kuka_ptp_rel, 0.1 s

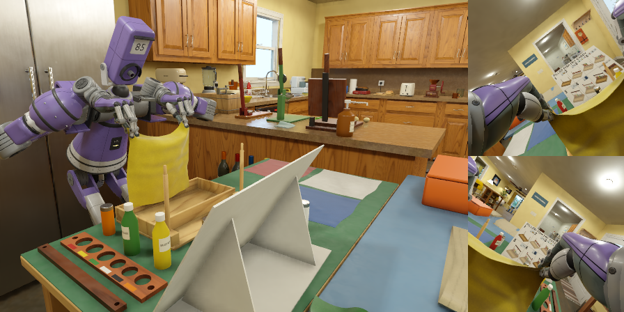R joints 91 64 -33 124 42 -73 47, 584 -266 257, 53 0 -85, 85 0 53, 0, tips 15 40 125, 24 49 125, 7 50 126, -10 43 56. L joints 120 11 -70 109 20 -104 74, 582 -58 256, 53 1 -85, -85 -1 -53, 0, tips 17 -40 126, 20 -51 126, 7 -45 63, -10 -43 55. Torso joints 318. Base. Camera 1345 -767 424, -60 76 -26, 79 62 1

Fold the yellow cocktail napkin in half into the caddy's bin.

R: PTP_REL {A1 -0.58, A2 0.18, A3 -0.02, A4 0.17, A5 -0.37, A6 0.41, A7 0.26}
L: PTP_REL {A1 -0.22, A2 0.04, A3 -0.16, A4 0.10, A5 -0.22, A6 0.06, A7 0.12}
L: GRIP(0.4)
